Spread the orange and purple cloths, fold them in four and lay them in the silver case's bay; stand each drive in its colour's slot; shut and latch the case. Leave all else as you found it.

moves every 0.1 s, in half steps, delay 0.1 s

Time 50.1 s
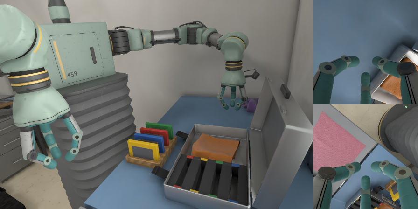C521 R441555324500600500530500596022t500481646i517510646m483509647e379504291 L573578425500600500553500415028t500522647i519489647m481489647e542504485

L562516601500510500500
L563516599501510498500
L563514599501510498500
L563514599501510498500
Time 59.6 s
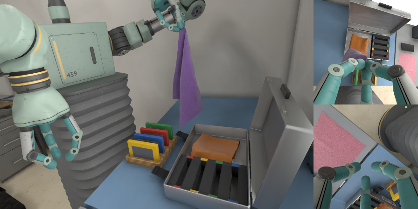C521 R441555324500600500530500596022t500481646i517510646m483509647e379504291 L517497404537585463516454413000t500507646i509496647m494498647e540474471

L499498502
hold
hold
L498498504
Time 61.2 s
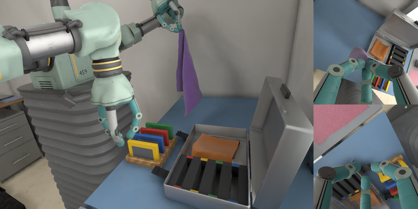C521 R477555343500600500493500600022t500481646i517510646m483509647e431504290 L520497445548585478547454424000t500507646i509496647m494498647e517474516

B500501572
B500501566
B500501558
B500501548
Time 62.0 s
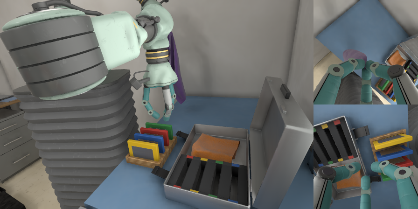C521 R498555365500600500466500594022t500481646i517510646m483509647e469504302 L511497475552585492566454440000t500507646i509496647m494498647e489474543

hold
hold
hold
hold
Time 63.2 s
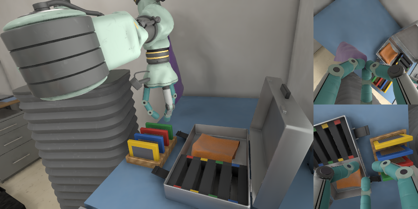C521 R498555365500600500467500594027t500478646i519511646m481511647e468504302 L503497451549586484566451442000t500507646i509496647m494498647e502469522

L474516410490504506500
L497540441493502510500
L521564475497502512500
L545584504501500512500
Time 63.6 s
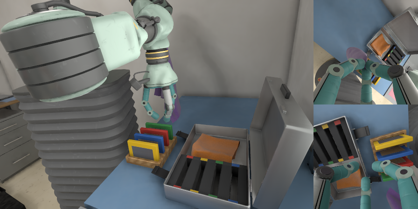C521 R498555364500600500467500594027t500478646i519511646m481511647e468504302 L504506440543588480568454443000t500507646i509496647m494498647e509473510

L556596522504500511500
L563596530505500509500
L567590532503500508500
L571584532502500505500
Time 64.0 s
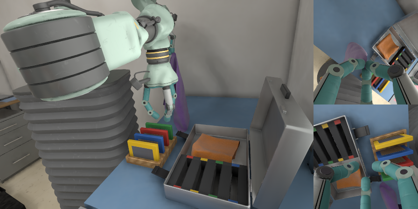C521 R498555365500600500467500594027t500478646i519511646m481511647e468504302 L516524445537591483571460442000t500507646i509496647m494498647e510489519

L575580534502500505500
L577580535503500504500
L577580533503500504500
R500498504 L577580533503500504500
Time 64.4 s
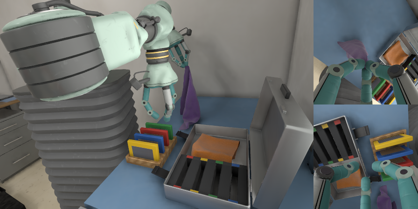C521 R498555365500600500467500594027t500478646i519511646m481511647e468504302 L530538450534593484572463441000t500507646i509496647m494498647e507502527

R501500512500502500500 L577578533502500505500
R506506529500504500500 L577578535502500505500
R513512551500506500500 L577578535503500504500e492558503
R522518575500510500500 L577578535503500504500e495556497
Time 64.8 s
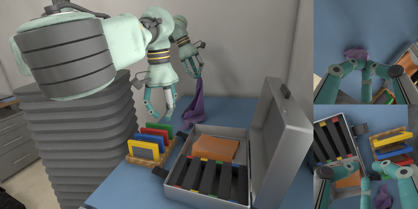C521 R500557371500600500469500595027t500478646i519511646m481511647e473505305 L546556457530594486574468440000t500507646i509496647m494498647e504512530

R527520591500512500500 L577580533503500504500e496548494
R528524598500512500500 L577580533503500504500
R529524601500512500500 L576578532503500504500
R529526601501512498500 L576578532501500503500
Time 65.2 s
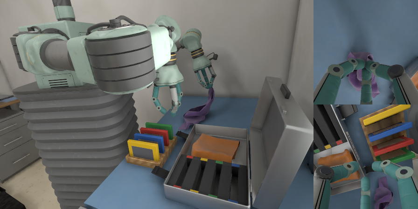C521 R505561387500600499476500597027t500478646i519511646m481511647e487510321 L560570463527595487574471440000t500507646i509496647m494498647e504520528

R528524598501514498500 L576578532501500503500
R528522598501514498500 L577578530503500504500
R528524598500512500500 L575576529503500504500
R527524595500512500500 L573574528503500504500
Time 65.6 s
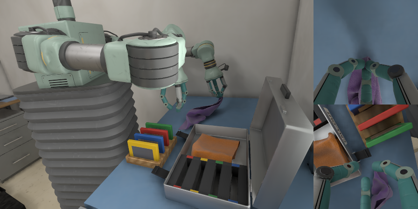C521 R512566406500600499485501599027t500478646i519511646m481511647e497514339 L575586469524596488575474439000t500507646i509496647m494498647e507526521

R526522588501512498500 L567568528503500504500
R521516568 L552552521
R513510546503506499500 L534532512
R505502522 L515514505
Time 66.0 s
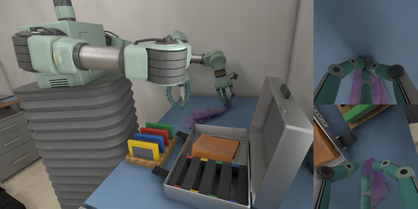C521 R517570420500600499491501600027t500478646i519511646m481511647e501517353 L586597473522597489576476439000t500507646i509496647m494498647e510530511

L504502502
L498496499500498500500
hold
hold
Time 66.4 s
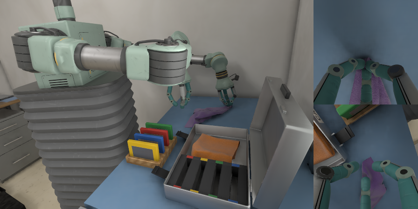C521 R517570422500600500491500600027t500478646i519511646m481511647e501517354 L587598474522597489576476440000t500507646i509496647m494498647e510530509

hold
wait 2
R496498494 L497494496
hold
hold
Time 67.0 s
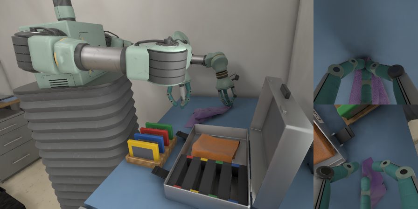C521 R517571421500600500491500600027t500478646i519511646m481511647e501517353 L587598473522597489576476440000t500507646i509496647m494498647e510530509

hold
R503502508500494500500
R509508518500488500500
R522516537500476500500
R530520552501468498500
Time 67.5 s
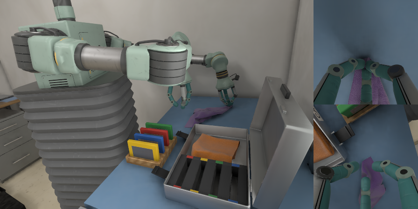C521 R519572424499600500484500599027t500478646i519511646m481511647e502518357 L587598473522597490576476440000t500507646i509496647m494498647e510530509

R539526563501462498500
R541528566501458498500
R540528568500456500500
R540528568501456498500
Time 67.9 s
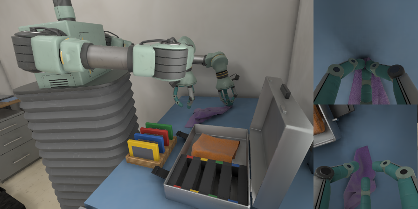C521 R526577435499600500462500592027t500478646i519511646m481511647e504518371 L587598473522597490576476440000t500507646i509496647m494498647e510530509

R540528568501458498500
R540528568501458498500
R540526566501458498500
R538524560501462498500
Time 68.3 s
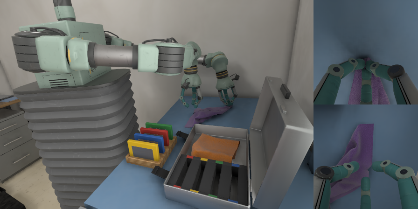C521 R534583449499600500437500578027t500478646i519511646m481511647e503518388 L587598473522597490576476440000t500507646i509496647m494498647e510530509

R528518547501470498500
R518512531501480498500
R506504514501488498500
R501500503
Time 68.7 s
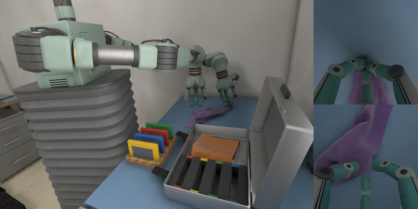C521 R540587457500600500424500565027t500478646i519511646m481511647e500518400 L587598474522597489576476440000t500507646i509496647m494498647e510530509

hold
hold
hold
R497498496500510500500
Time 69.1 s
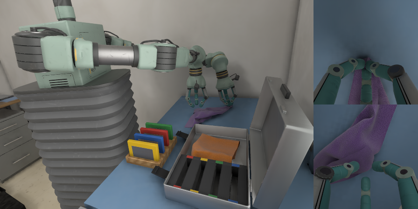C521 R540587458500600500423500564027t500478646i519511646m481511647e500518400 L587598473522597490576476440000t500507646i509496647m494498647e510530509

R498496495500522500500 L497496501
R501496494500540500500 L501496503
R503496495500554500500 L505496503
R503496493500564500500 L507496503
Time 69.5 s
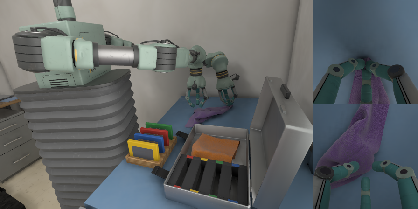C521 R541587457500600500440500580027t500478646i519511646m481511647e500519400 L588598474522597490576476440000t500507646i509496647m494498647e511530508

R503496493500570500500 L507496503
R504496491501572498500 L506496505
R503496493501572498500 L505496503
R504496491500572500500 L505496503
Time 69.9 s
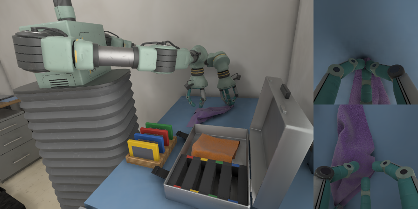C521 R542587456500600500482500598027t500478646i519511646m481511647e500520400 L590598475522597489576476440000t500507646i509496647m494498647e511529506

R503496493500572500500e495514511 L507496503
R503496493500570500500 L506496505
R501496494500564500500 L505496504
R501494494500550500500 L504494502
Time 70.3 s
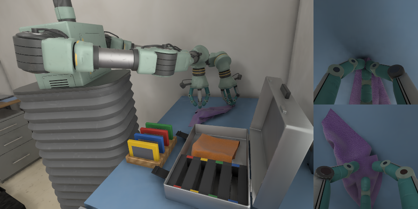C521 R544587455500600500527500596027t500478646i519511646m481511647e499522400 L592598476522597489576476440000t500507646i509496647m494498647e512529504

R500496496500534500500
R500496496500518500500 L498496499
R497496496
hold
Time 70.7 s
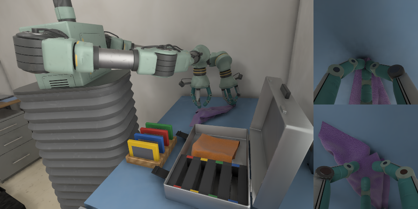C521 R544587455499600500542500591027t500478646i519511646m481511647e499522400 L593598476522597489576476440000t500507646i509496647m494498647e512529503

hold
hold
hold
L494496499
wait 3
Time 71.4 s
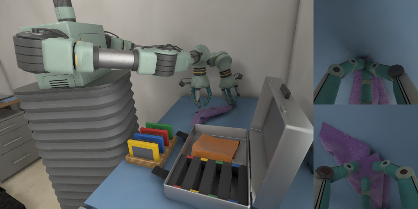C521 R544587455499600500542500591027t500478646i519511646m481511647e499522400 L593598476522597490576476440000t500507646i509496647m494498647e512529503

R502506501501496498500
R506516501501494498500
R506532501500492500500
R504542500500494500500
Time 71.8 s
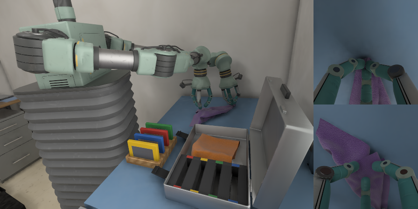C521 R546590455500600500539500592027t500478646i519511646m481511647e498524403 L592598476522597490576476440000t500507646i509496647m494498647e512529503

R500544500
R499538497
R495526497
R494514495e496498513
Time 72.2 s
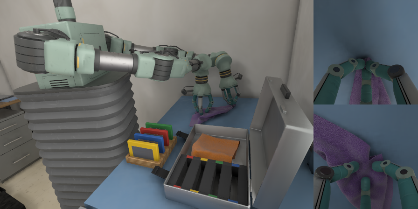C521 R546598455500600500538500593027t500478646i519511646m481511647e496527407 L592598476522597490576476440000t500507646i509496647m494498647e512529503

R494506495e498494508
hold
hold
hold
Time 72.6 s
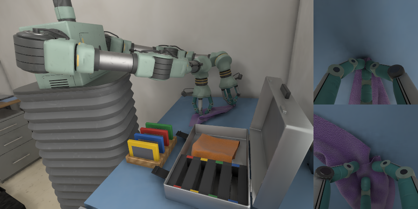C521 R546599455500600500538500593027t500478646i519511646m482511646e496526407 L592598476522597489576476440000t500507646i509496647m494498647e512529503

Rt500503500i497499500m503498500
Rt500504500i496498500m504498500
Rt500504500m504498500
Rt500504500i496498500m504497500
Rt500504500i496498500m504497500
Rt500504500i496498500m504497500
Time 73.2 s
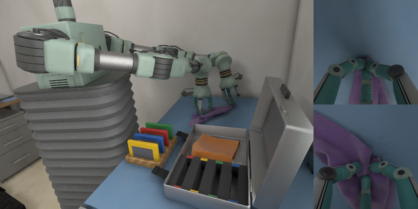C521 R546599455500600500538500593018t500483646i515509646m486508647e496526407 L592598476522597489576476440000t500507646i509496647m494498647e512529503

Rt500505500i496497500m505497500
Rt500505500i496497500m505497500
Rt500505500i496497500m505497500
R495498497t500505500i495497500m506497499
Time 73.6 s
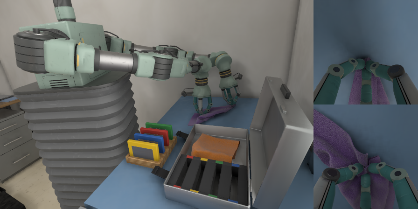C521 R546599455500600500538500593010t500487647i511506647m489506648e496526407 L592598476522597489576476440000t500507646i509496647m494498647e512529503

Rt500506500i494497500m507496499
Rt500506499i494497499m507496499
Rt500503499i493496499m502499499
Rt500507497i492495496m508495496
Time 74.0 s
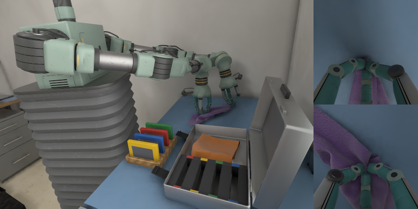C521 R546598455500600500538500593005t500489648i509506649m491505649e496526407 L592598476522597490576476440000t500507646i509496647m494498647e512529503

Rt500511494i487492492m513492492
Rt500516492i482490488m518489489
hold
Rm517490489
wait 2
R496484498 L496480498
R497466496 L497460496
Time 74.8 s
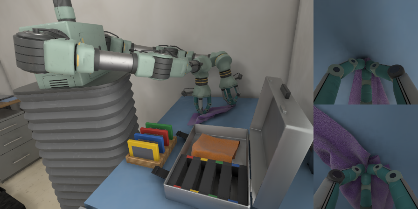C521 R546598455500600500538500593001t500491648i507506648m494505647e496526407 L592597476522597489576476440000t500507646i509496647m494498647e512528503

R500436496 L500432496
R501416494 L500416496
R501420494 L500420496
R498440495 L499440497
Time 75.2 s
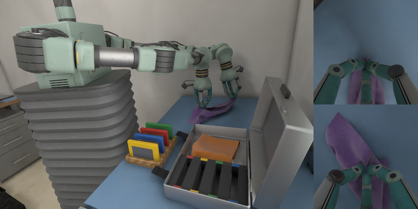C521 R547585455500600500538500593001t500491648i507506648m495505647e499518403 L593584476522597490576476440000t500507646i509496647m494498647e514521506

R497466496 L497468496
hold
L496496498
hold
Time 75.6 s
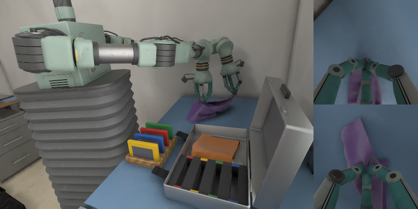C521 R548581455500600500538500593001t500491648i507506648m495505647e500516403 L594580476522597489576476440000t500507646i509496647m494498647e514519506

hold
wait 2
R494498495
hold
hold
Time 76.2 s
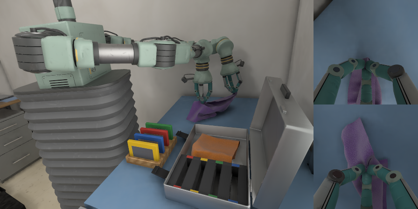C521 R547582455500600500538500593001t500491648i507506648m495505647e500516402 L594580476522597490576476440000t500507646i509496647m494498647e514519506

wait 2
R500500491499496497500
R506506483501490494500
R517514470502484487500
R523522462502478483500
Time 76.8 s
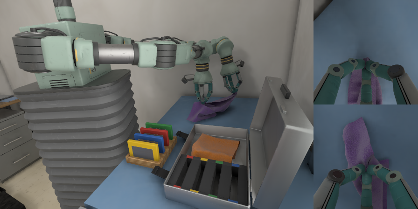C521 R548583453502600500534499594001t500491648i507506648m495505647e501517398 L594580476522597489576476440000t500507646i509496647m494498647e514519506

R525532461500476482500
R524540469500478487500
R519546478500480491500
R516544485498484495500
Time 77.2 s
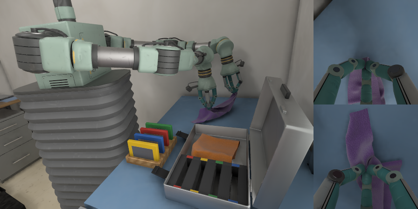C521 R554591446513599501518496598001t500491648i507506648m495505647e501522392 L594580476522597490576476440000t500507646i509496647m494498647e514519506

R510536489499488497500
R505522494499492497500
R501510494
R497502496
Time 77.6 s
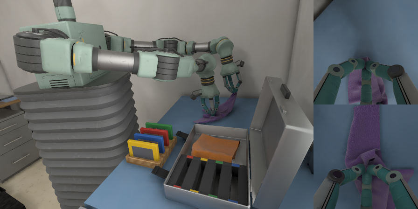C521 R557597445514599501512497599001t500491648i507506648m495505647e500525394 L594580476522597489576476440000t500507646i509496647m494498647e514519506

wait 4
R496496498
hold
R498496499
hold
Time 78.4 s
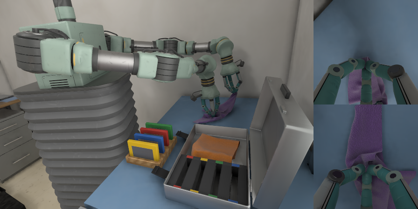C521 R557597445514599501512497599001t500491648i507506648m495505647e500525394 L594580476522597490576476440000t500507646i509496647m494498647e514519506

hold
R495496497
Ri485489489
Rt500508495i491493493m507493494
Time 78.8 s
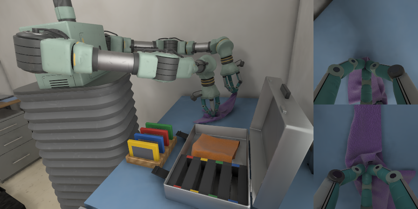C521 R557597445514599501512497599001t500491648i507506648m495505647e500525394 L594580476522597490576476440000t500507646i509496647m494498647e514519506

Rt500496498i503500497m495500498
Rt500488499i511504499m487505500
Rt500487499i513505500m485506500
Ri511505501m488506501
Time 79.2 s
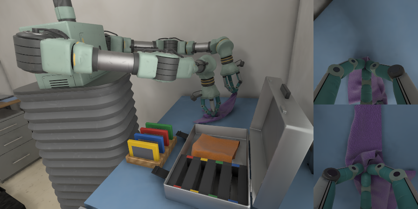C521 R557597445514599501512497599022t500480646i516509646m484509646e500525394 L594580476522597490576476440000t500507646i509496647m494498647e514519506

Rt500496500m494503500
Ri502501500
hold
Rt500501500
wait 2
R494484499
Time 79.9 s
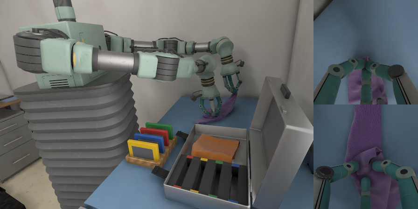C521 R557597445514599501512497599028t500478646i519511646m481511646e500525394 L594580476522597490576476440000t500507646i509496647m494498647e514519506

R490470502 L496496498497502501500
R484456506498494504500 L496496500495502502500
R475454506497490505500 L496496500492502503500
R467462509497482510500 L496496500491500505500
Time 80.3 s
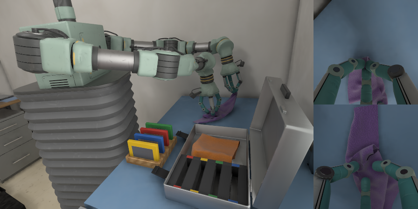C521 R555591446513599501510498599028t500478646i519511646m481511646e501521393 L594580476521597487576476439000t500507646i509496647m494498647e514519506

R458478509497474512500 L496496498489500504500
R455488511498470514500 L495496497489502504500
R457494511498472514500 L494496499491502505500
R465496508498478513500 L496496500494500504500
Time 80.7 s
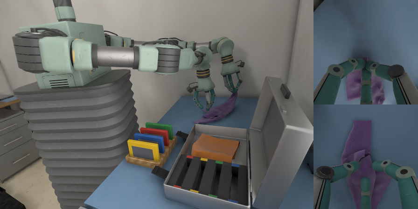C521 R547588449504600500492500600028t500478646i519511646m481511646e502519393 L594580476517596480576474441000t500507646i509496647m494498647e514519505

R475496506498484508500 L496496498495500502500
L495496497
R492496498
hold
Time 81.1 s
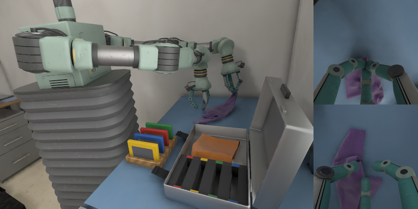C521 R544588450500600500485500599028t500478646i519511646m481511646e501518394 L594580476516596477576473441000t500507646i509496647m494498647e515519504

hold
hold
hold
L492496494 B501502500
L490496489 B501505500
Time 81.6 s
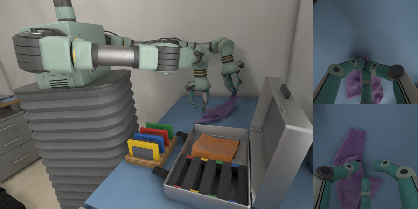C521 R544588450500600500485500599028t500478646i519511646m481511646e502518394 L594580476516596478576473441000t500507646i509496647m494498647e515519504

L488496483 B502508500
L486498482 B503509500
L486496478 B504511500
L484498473 B504513500
